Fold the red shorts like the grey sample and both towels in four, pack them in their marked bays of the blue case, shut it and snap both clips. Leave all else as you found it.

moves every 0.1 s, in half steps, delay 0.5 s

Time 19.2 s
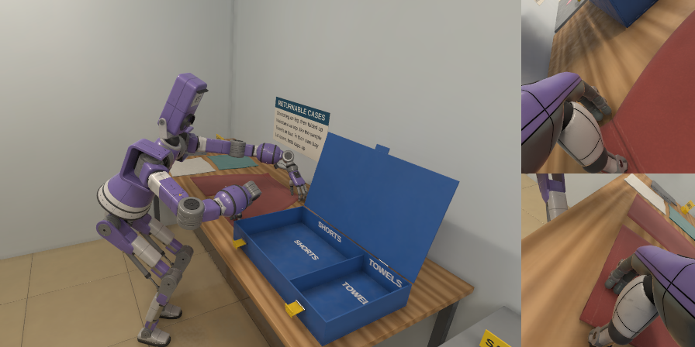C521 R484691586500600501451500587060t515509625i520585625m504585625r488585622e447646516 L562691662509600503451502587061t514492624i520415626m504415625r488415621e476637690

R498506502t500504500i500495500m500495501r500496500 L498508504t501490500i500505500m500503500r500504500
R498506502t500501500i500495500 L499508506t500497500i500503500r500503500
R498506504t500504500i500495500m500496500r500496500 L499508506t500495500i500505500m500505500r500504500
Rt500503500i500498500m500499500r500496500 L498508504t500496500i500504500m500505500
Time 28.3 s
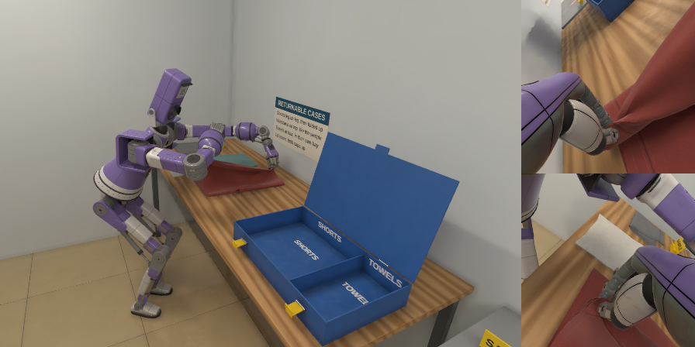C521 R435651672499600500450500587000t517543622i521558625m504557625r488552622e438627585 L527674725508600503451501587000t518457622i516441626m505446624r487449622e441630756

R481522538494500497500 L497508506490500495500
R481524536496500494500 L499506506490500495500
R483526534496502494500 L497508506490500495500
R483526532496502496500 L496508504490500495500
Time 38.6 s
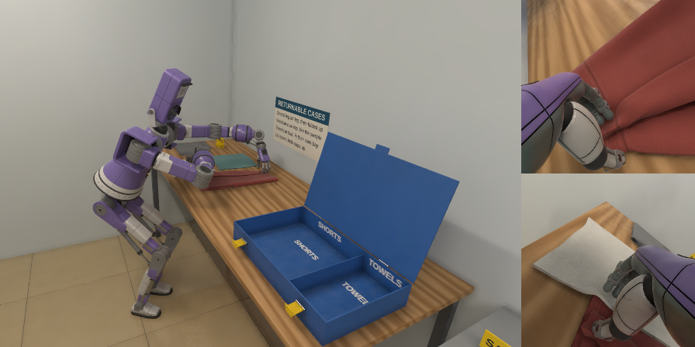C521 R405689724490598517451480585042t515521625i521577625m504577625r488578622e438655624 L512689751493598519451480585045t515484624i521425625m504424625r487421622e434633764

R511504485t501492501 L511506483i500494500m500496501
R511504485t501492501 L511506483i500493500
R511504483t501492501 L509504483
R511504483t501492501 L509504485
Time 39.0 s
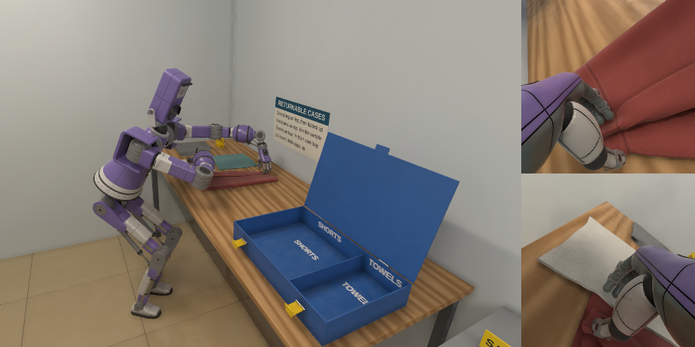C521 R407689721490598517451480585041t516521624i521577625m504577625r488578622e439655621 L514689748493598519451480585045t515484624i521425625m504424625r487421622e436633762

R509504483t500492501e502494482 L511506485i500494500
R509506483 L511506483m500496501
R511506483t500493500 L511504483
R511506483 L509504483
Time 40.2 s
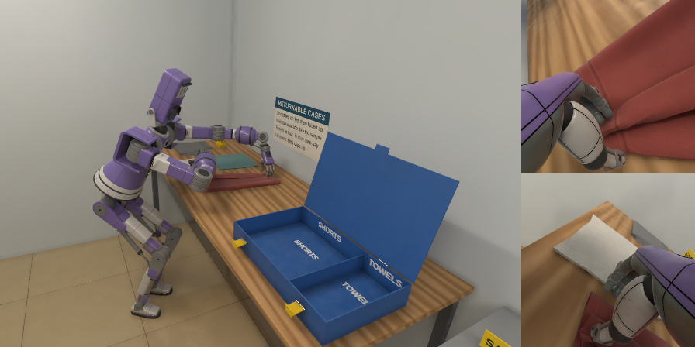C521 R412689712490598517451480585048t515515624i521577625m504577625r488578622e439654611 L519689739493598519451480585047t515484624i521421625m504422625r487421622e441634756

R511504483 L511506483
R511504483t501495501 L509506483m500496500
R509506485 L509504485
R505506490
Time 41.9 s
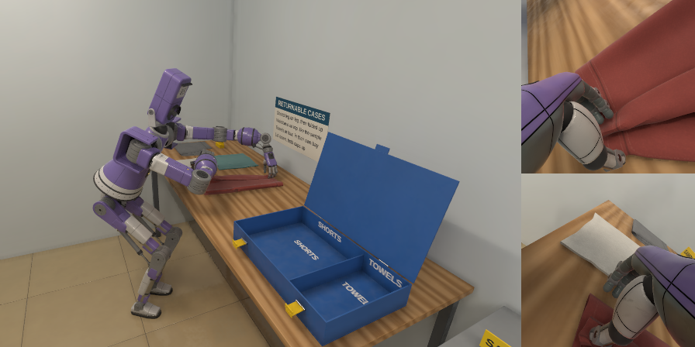C521 R415689707490598517451480585052t515511624i521577625m504577625r488578622e438654606 L523689733493598519451480585047t515484624i521422626m504422625r487421622e445633750

R493506513t501506501
R493506513t501506500 L500504498i500500501
R493506513t502506500 Lm500497501
Li501501500
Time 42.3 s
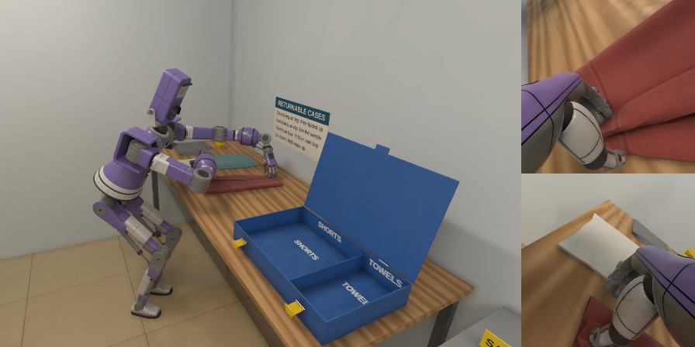C521 R413689710490598517451481585052t515510624i521577625m504577625r488578622e439654609 L523689733493598519451480585047t515484624i521421625m504422625r487421622e445633750

R496506502 Lm499496501
Rt502503499
hold
R498502500 L500500500
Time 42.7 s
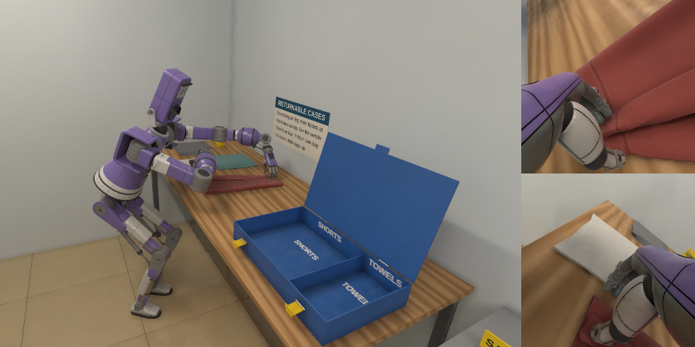C521 R412689712490598517451481585048t514515625i521577625m504577625r488578622e439654612 L523689733493598519451480585047t515484624i521421625m504423625r487421622e445633750

R498480500 L500478500
R500458500t503502500 L500458498
R502462500502500502500t501500500e508478497 L500462496m500499500
R506480498504500502500t499498500 L498480496502500502500m500502499
R514492497504500502500 L494492495504500504500m500503499
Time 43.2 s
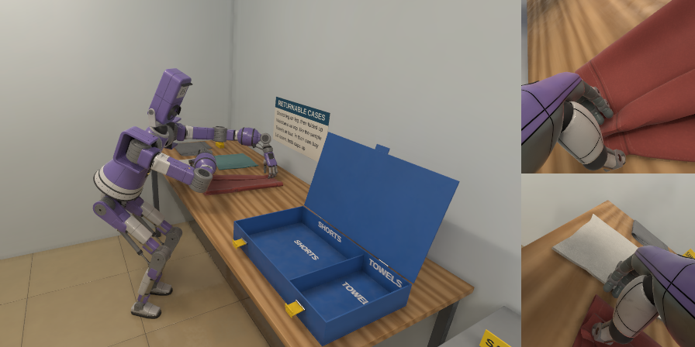C521 R411689713490598517451480585046t514517624i521577625m504577625r488578622e439654613 L523689732493598519451480585047t515484624i521422625m504423625r487421622e445633750

R522496494506500503500 L489496491506500503500
R529498492506500503500 L483496487506500503500
R537498491506500503500 L479496484504500504500e490490519
R545498490504500504500 L472498480504500504500
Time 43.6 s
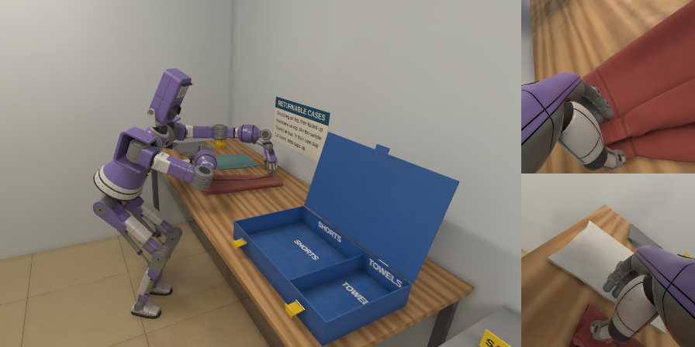C521 R411682713489598518451479585044t516518624i521577625m504577625r488578622e440651613 L523682732493598519451480585048t515484624i522422625m504419626r487421622e445631750

R553498488504500504500 L466498479504500504500
R561498485504502502500 L464498475504500502500
R567500482506502501500 L459498471504500504500
R573500482506500503500 L455500470506500503500
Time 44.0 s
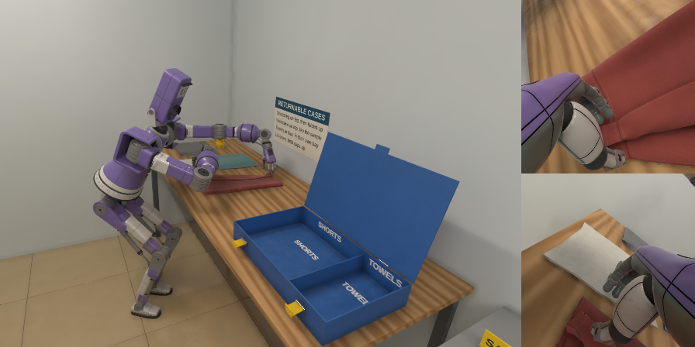C521 R416681711487597522452475584046t515517624i521577625m504577625r488578622e439652610 L520681730490597523452475584047t515484624i522422625m504422625r487421622e444630752

R581500481504500504500e500498498 L453500468504500504500
R587500481504500504500e504492504 L449500464504500504500
R585500479504500502500 L449500464504500504500
R553500486 L466500479
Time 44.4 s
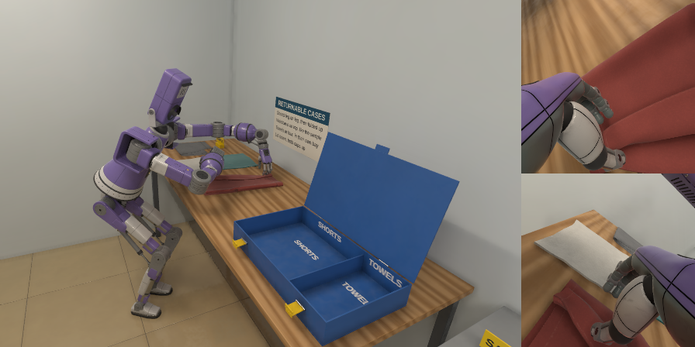C521 R428681709485596526453471583046t515517624i521577625m504577625r488578622e438654607 L513681725489596527452471583047t515484624i522422625m504422625r487421622e440629757

R522500496 L485500491500500502500
R502500502
hold
L502500500
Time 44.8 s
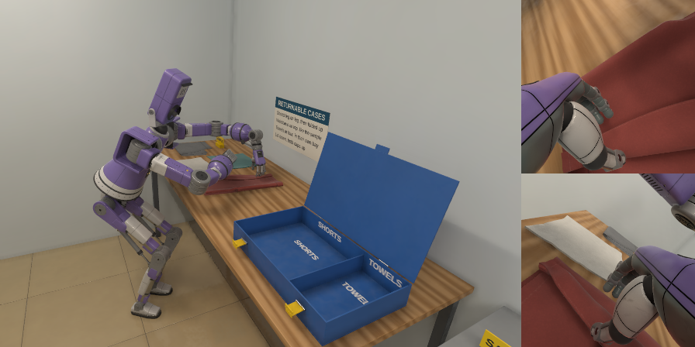C521 R445681705482594530454466582046t515517624i521577625m504577625r488578622e438654606 L502681718486594531453467582047t515484624i522422625m504422625r487421622e437628762

hold
R494500499t500497500i500503500m500503500r500503500 Lt500502500i499498500m500498500r500498500
R484500495 L502500502
R475500494t500495500i500505500m500505500r500505500 L504500504t500505500i500496500m500496500r500496500
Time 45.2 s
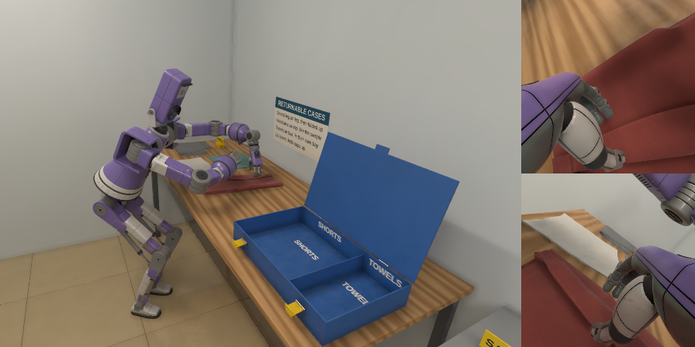C521 R450681704482594530453465581046t515517624i521577625m504577625r488578622e439654607 L499681717486594531453466581047t515484624i522422625m504422625r487421622e436628763

R473500494i500503500m500503500 L504500504i500497500
R474502496t500495501i500504500m500504500r500504500 L504500502t500505500i500495500m500495500r500495500
R474502498i500503500m500503500r500503500 L504500504
R476502500t500495500i500504500m500504500r500504500 Lt500504500i500496500m500496500r500495500
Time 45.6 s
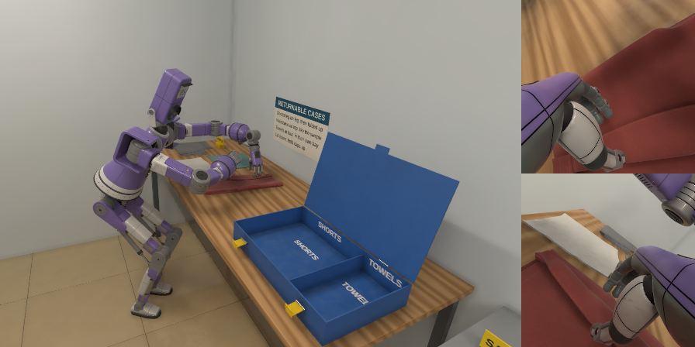C521 R449681703483594530454465582048t515516624i521579625m504579625r488579622e439654607 L499681717485594531453466581049t515485624i521421625m504421625r487421622e436628763

R476500500i500503500m500504500r500504500 L502502504t500504500i500497500m500497500
R478500502t500495500i500505500m500505500r500505500 L502502504t500505500i500496500m501496500r500496500
R480502506e500498494 L502502504i500496500m501496500r500497500
R481502508t500496500i500504500m500504500r500504500 L500502504t500504500i500496500m500496500r500496500
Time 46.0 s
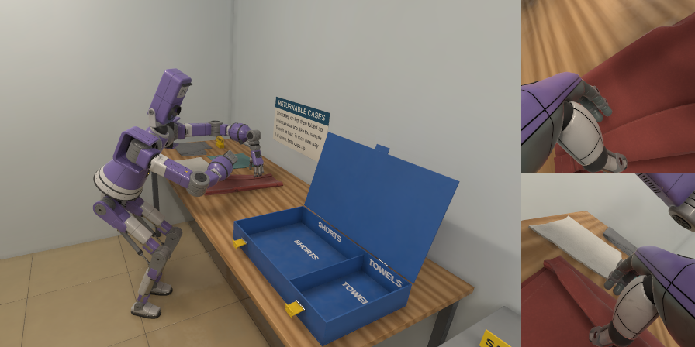C521 R444681702483594530454465582058t515510624i521583625m504583625r488584622e437655604 L500681717485594531453466581058t515490624i521416625m504416625r487416622e436628763

R481502508t500497500i500503500m500503500r500503500 L500502504t500504500i500496500m500496500r500496500
R481502510t500495500i500505500m500505500r500505500 L500502504t500505500i500496500m500495500r500495500
R483504511 L500504504i500496500
R485504513t500496500i500504500m500504500r500504500 L499504506t500504500i500496500m500496500r500496500
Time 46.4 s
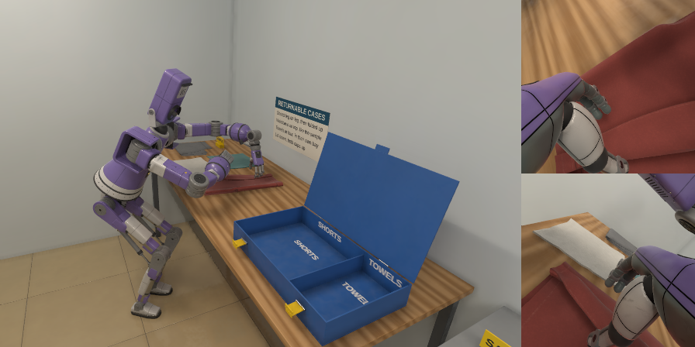C521 R439681703483594530454465582068t515505624i521588625m504588625r487589622e437656602 L501681718485594531453466582067t515494624i521412625m504412625r487411622e436628763

R487504513t500497500i500503500m500503500r500503500 L499504506t500503500i500497500m500497500r500497500
R487510513t500496500i500504500m500504500r500504500 L499510506t501504500i500496500m500496500r501496500
R489524515 L497524506
R491526513 L496526504
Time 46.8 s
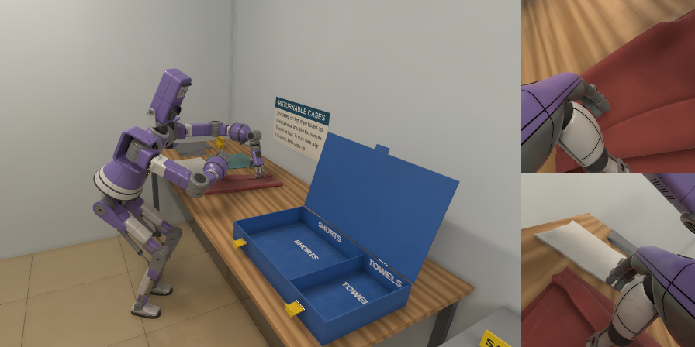C521 R435682704483594530454466582078t515500624i521593626m504593625r487594622e437656602 L501681719485594531453466582077t515499625i521407625m504407625r487406622e436629763

R497514508 L498514502
hold
R500500500t500501500
hold
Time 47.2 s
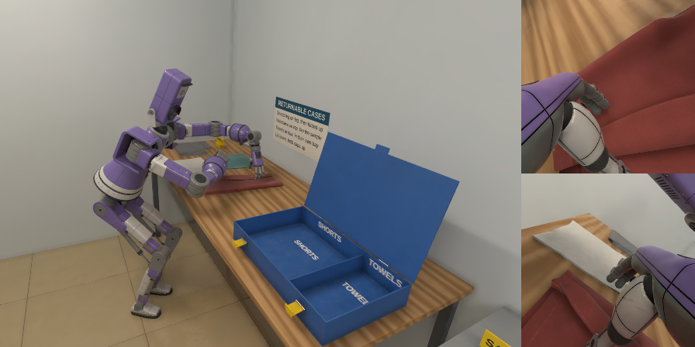C521 R432683707483594530453465582087t515496624i521598625m504597625r487598622e437657604 L500683720486594531453466581086t515504624i521402625m504403625r487402622e436629763

hold
hold
hold
L500498502
hold
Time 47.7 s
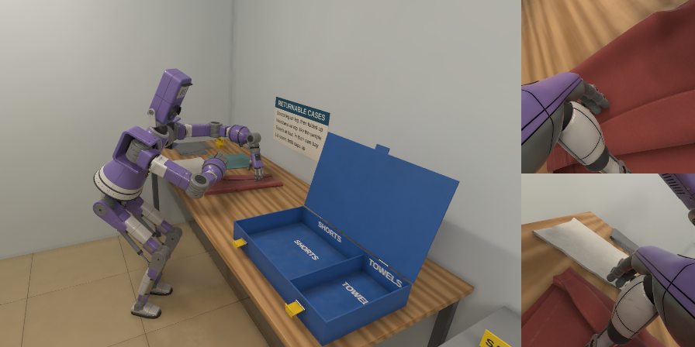C521 R431686709483594530454465582089t515495624i521599625m504598625r487599622e436659606 L500686721485594531453466581088t515505624i521401625m504402625r488401622e435630764

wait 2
R496500504 L498500504
R495500510 L495502508
R493500515 L493502511
R493500513500502498500 L493502511
R493500513 L493500511
R491500513 L493500511
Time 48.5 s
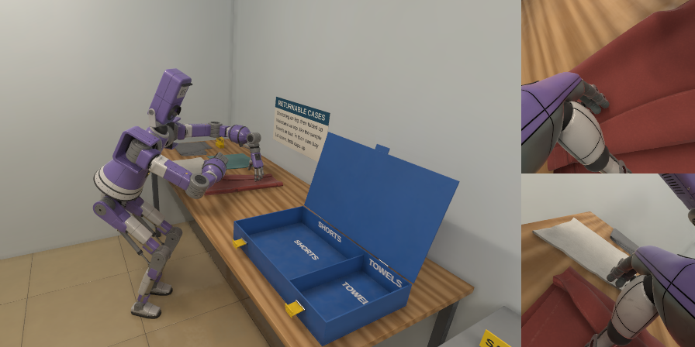C521 R431686709483594530454465582089t515495624i521599625m504598625r487599622e436659606 L500686721485594531453466581088t515505624i521401625m504402625r488401622e435630764

R493500513 L493500511e493492509
R493500513 L493502511
R493500513 L495500510
R493500513 L495502510
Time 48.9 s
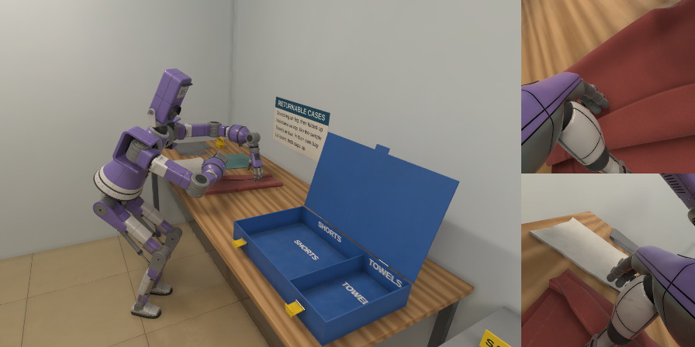C521 R430686711483594530454466582089t515495624i521599625m504598625r487599622e436659607 L499686723486594531453466582088t515505624i521401625m504402625r488401622e434630766

R493500513 L493500511
R493500513 L493500513
R493500513 L493500513
R493500511e503494508 L495502510
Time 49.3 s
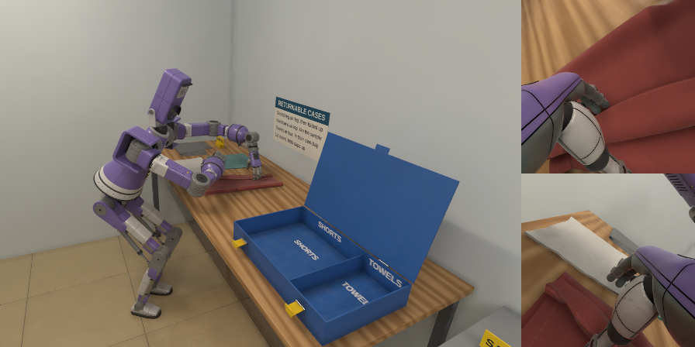C521 R428686714484594530454466582089t515495624i521599625m504598625r487599622e437659610 L497686725486594531453466582088t515505624i521401625m504401625r488401622e432629767

R495500508 L497502506
hold
hold
hold
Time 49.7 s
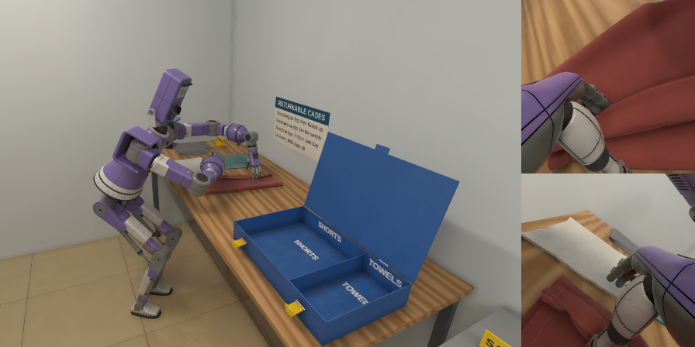C521 R427686716484594530454466582089t515495624i521599625m504598625r487599622e437659612 L496686727486594531453466581088t515505624i521401625m504401625r488401622e430630769

R498498502 L497498506500498500500
R497494506 L493496513
R495492508 L491494517
R495492508500498502500 L493494515
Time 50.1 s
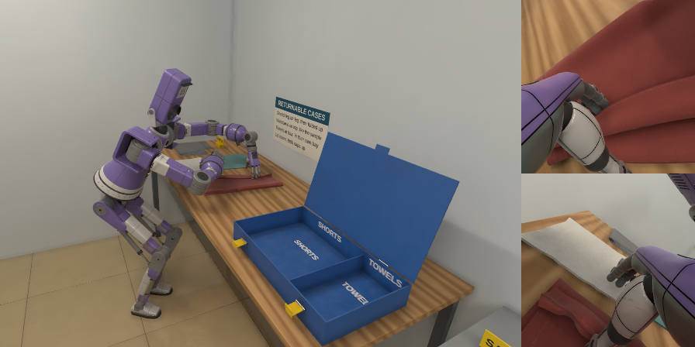C521 R426686718484594530454466582089t515495624i521599625m504598625r487599622e437658613 L495686729486594531453466582088t515505624i521401625m504401625r488401622e429629770

R493492511 L493494515
R493492513 L493494515
R493492513 L493492515
R493492513 L493492513
R491492515 L493492515
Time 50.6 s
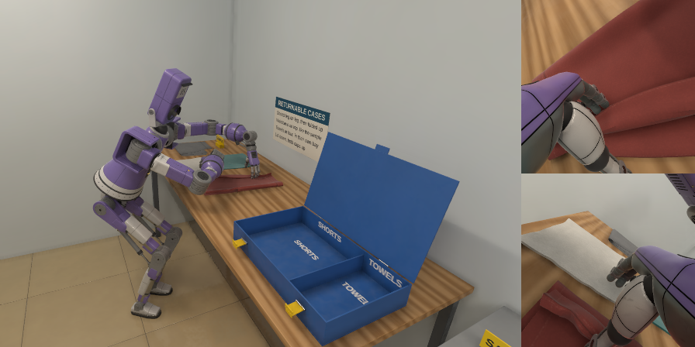C521 R425685719484594530454466582089t515495624i521599625m504598625r487599622e437658614 L494686731485594531453466581088t515505624i521401625m504401625r488401622e428629772

R491494517 L493492515
R493496517e505488514 L493494515
R493498515e507482511 L493496513
R493498515e507480511 L493498513
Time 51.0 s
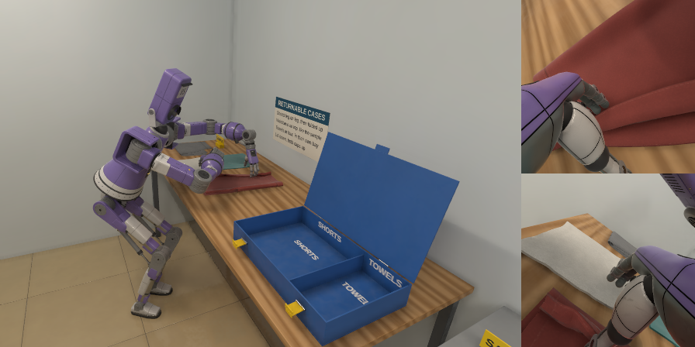C521 R424683722483594530453465581088t515495624i521599625m504598625r487599622e438657617 L493684734485594531453466581088t515505624i521401625m504401625r488401622e425629773

R493500517e505484512 L493498515
R493500517 L495498514
R491500517 L495498514
R491498517 L495500514
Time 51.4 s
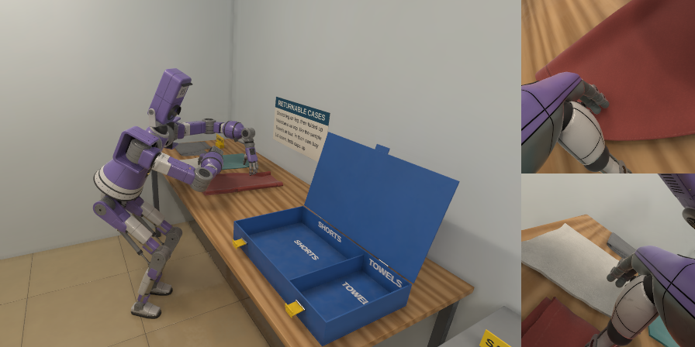C521 R422682725483594530453466581088t515495624i521599625m504598625r487599622e438656620 L491683737485594531453466581088t515505624i521401625m504401625r488401622e423628775

R493500517 L495500514
R493500517 L495500514
R493500517 L495500514
R493500515 L493500513
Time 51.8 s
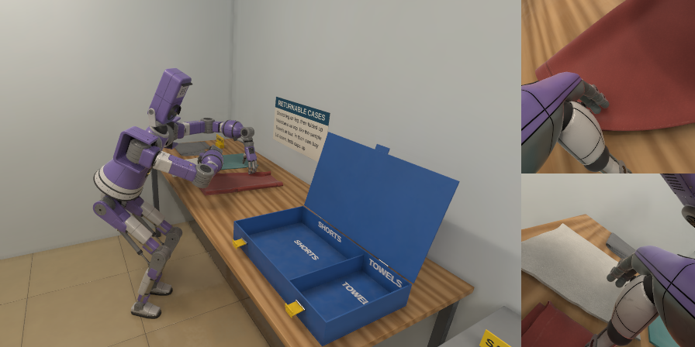C521 R421682728483594530453466581088t515495624i521599625m504598625r487599622e439653622 L490682740485594531453466581088t515505624i521401625m504401625r488401622e421628777

R493500515 L493500513
R491502517 L493500515
R491502517 L495500514
R491502515 L495502512
